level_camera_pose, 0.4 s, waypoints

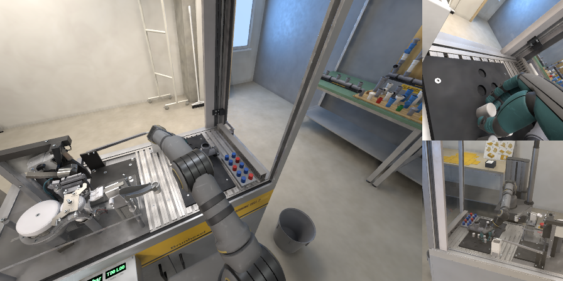R -153 601 624, 5 100 2, 57 -5 82, 22, tips 12 23 104, 18 58 105, 4 57 105. Base. Camera 618, 0 65 76, 100 0 0
R462650406505600502557495582022t500500500i500500500m500500500 B500500500

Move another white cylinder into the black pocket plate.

R462645406505600502557495582025t500498500m500501500
